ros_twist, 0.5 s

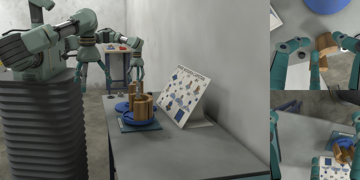R 384 -318 327, 0 0 -100, 0 100 0, 142, tips 0 -82 147, 71 41 147, -71 41 147. L 494 367 163, 1 -2 -100, -88 -48 0, 40, tips 0 45 147, 17 -10 147, -17 -10 147. Base. Camera 678 -1242 599, -12 95 -30, 99 12 0

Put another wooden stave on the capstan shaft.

right_twist: {linear: {x: 0.000, y: 0.001, z: 0.000}, angular: {x: 0.00, y: 0.00, z: 0.00}}
right_gripper: {position: 0.142}
right_thumb: {thumb_x: 0.000, thumb_y: 0.000, thumb_z: 0.000}
right_index: {index_x: 0.000, index_y: 0.000, index_z: 0.000}
right_middle: {middle_x: 0.000, middle_y: 0.000, middle_z: 0.000}
left_twist: {linear: {x: -0.020, y: 0.209, z: -0.020}, angular: {x: 0.01, y: 0.03, z: 1.47}}
left_gripper: {position: 0.040}
left_thumb: {thumb_x: 0.000, thumb_y: 0.000, thumb_z: 0.000}
left_index: {index_x: 0.000, index_y: 0.000, index_z: 0.000}
left_middle: {middle_x: 0.000, middle_y: 0.000, middle_z: 0.000}
cmd_vel: {linear: {x: 0.000, y: 0.000}, angular: {z: 0.000}}
